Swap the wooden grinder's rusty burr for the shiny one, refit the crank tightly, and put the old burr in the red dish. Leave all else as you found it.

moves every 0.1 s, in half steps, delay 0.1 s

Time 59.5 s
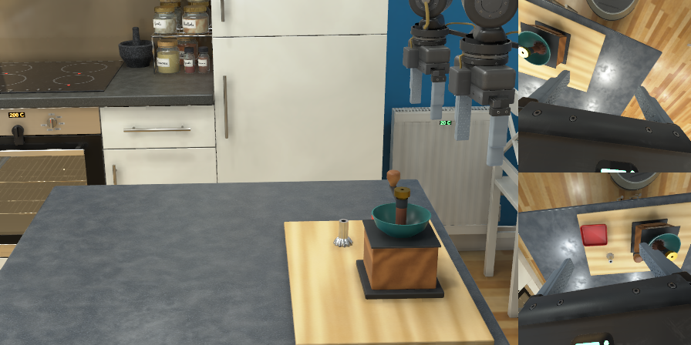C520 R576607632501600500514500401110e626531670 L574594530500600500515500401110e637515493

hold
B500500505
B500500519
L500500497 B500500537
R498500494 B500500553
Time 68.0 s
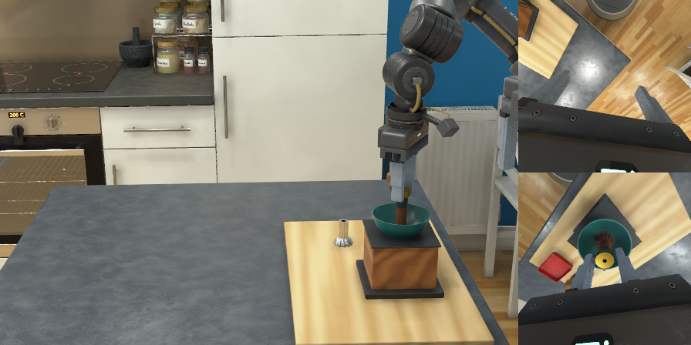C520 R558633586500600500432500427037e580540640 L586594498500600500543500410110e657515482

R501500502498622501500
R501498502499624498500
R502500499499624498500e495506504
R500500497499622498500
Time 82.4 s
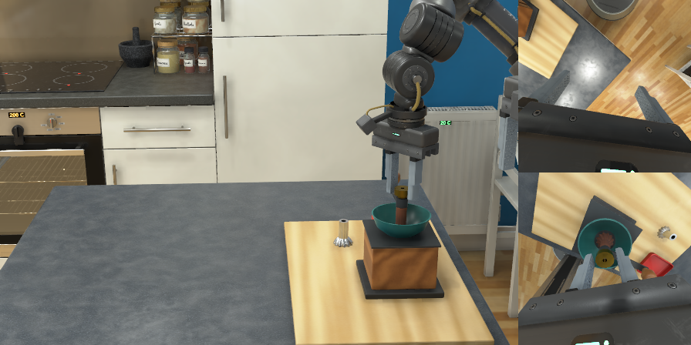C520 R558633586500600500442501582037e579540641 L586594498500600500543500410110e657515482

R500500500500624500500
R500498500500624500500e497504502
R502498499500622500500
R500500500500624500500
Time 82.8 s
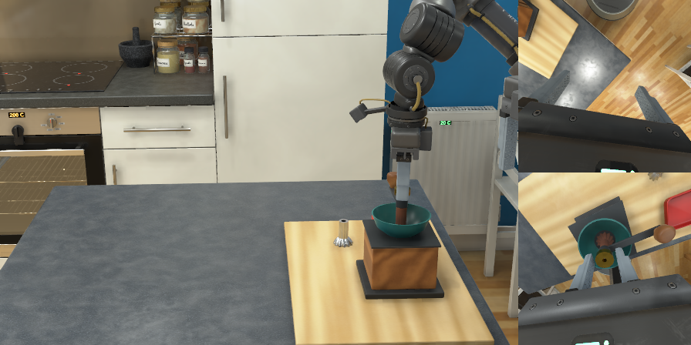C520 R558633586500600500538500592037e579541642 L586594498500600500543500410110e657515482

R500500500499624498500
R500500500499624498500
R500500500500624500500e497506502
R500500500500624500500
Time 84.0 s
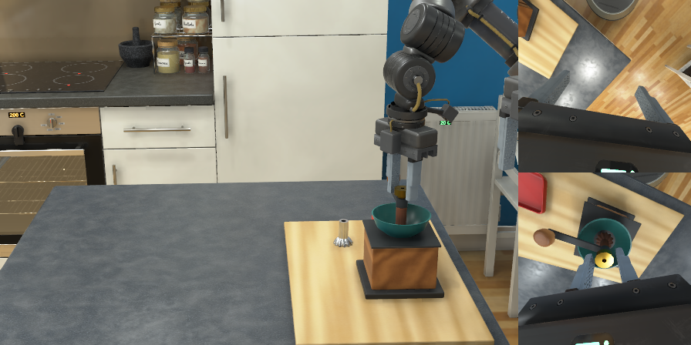C520 R558633586500600500553500415036e578542642 L586594498500600500543500410110e657515482

hold
hold
hold
R500500500500480500500
R500500500500448500500
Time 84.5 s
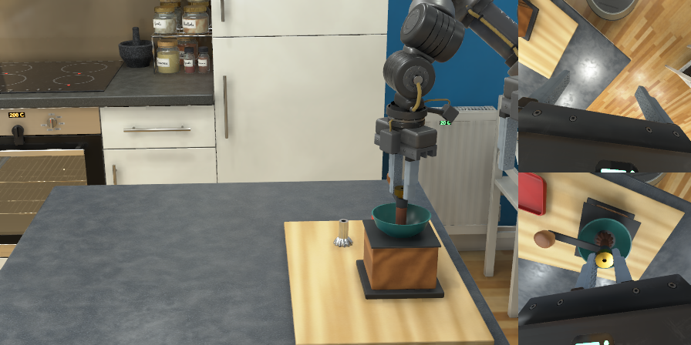C520 R558633586500600500552500415026e578542642 L586594497500600500543500410110e657515482

R500500500500416500500
R500500500500392500500e501500502
R500500500500380500500
R500500500501378502500
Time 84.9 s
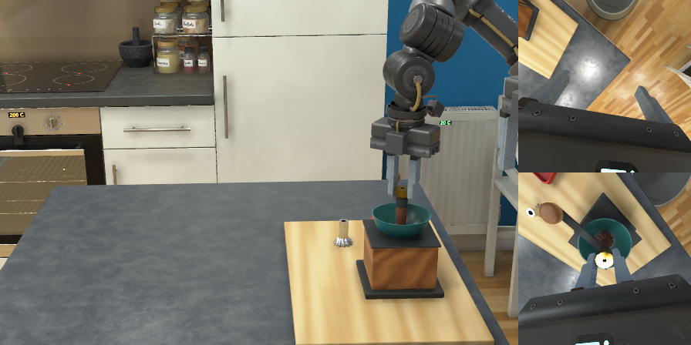C520 R558633586500600500593500464026e579542642 L586594497500600500543500410110e657515482

R500500500501378502500e500500500
R500498500501378502500
R500498500501374502500
R500498500501376502500
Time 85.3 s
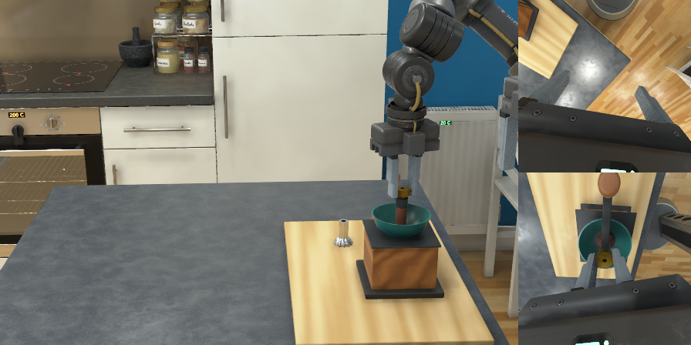C520 R558633586500600500587500549026e579541642 L586594498500600500543500410110e657515482

R500498500501376502500e500500500
R500498500500376503500
R500498500500378503500
R502498499500376503500
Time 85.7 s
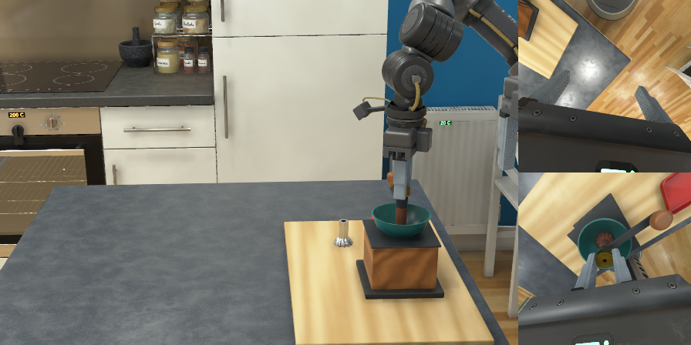C520 R558633586501600500517500599026e579541642 L586594498500600500543500410110e657515482

R502498499500376503500
R502498499500374503500e500500503
R502498499500376503500
R500498500501376502500
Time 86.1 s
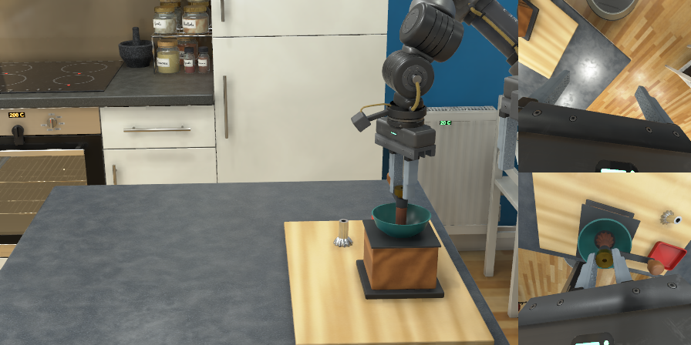C520 R558633586501600500435501576026e579541642 L586594498500600500543500410110e657515482

R500498500501376502500
R500498500501378502500e501500502
R500498500501376502500
R500498500500376503500
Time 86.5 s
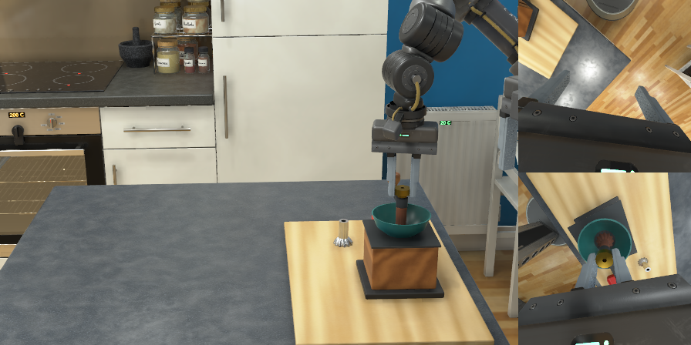C520 R558633586501600500400501509026e580540641 L586594498500600500543500410110e657515482

R500498500500376503500
R500498500500376503500
R500498500500384503500e501500502
R500498500500398503500
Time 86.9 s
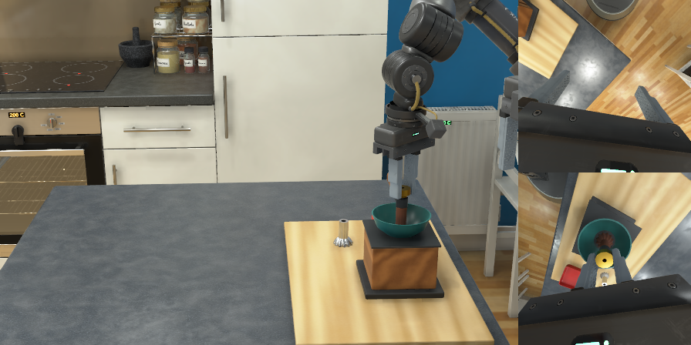C520 R558633586501600500431501428026e580539641 L586594498500600500543500410110e657515482

R500498500500428503500
R500498500501464502500
hold
hold
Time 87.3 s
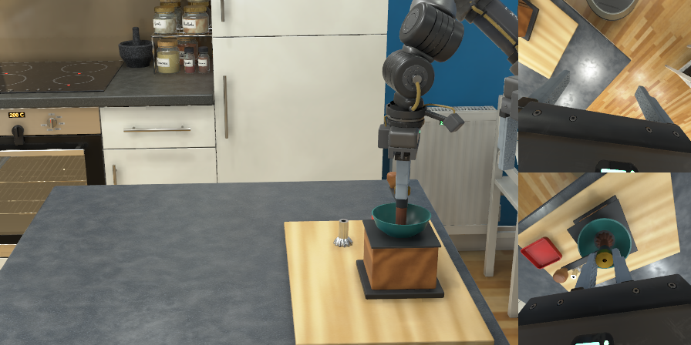C520 R558633586501600500477500403026e580539640 L586594498500600500543500410110e657515482

hold
R500498500500500500511
hold
hold
hold
